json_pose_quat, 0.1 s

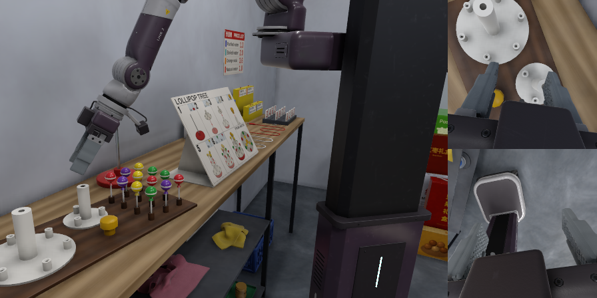R 329 -249 323, 0 0 -100, 0 -100 0, 94. L -45 664 166, -15 53 -84, 97 22 -3, 58. Base. Camera -768 512 401, 93 -22 -28, -22 -98 3
{"right": {"position": [0.329, -0.249, 0.323], "rotation": [0.000, -1.000, 0.000, 0.001], "gripper": 0.094}, "left": {"position": [-0.045, 0.664, 0.166], "rotation": [0.232, -0.602, -0.746, -0.166], "gripper": 0.058}, "base": [0.000, 0.000, 0.000]}

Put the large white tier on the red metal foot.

{"right": {"position": [0.329, -0.248, 0.323]}, "left": {"position": [-0.072, 0.675, 0.153], "rotation": [0.254, -0.535, -0.791, -0.155]}}
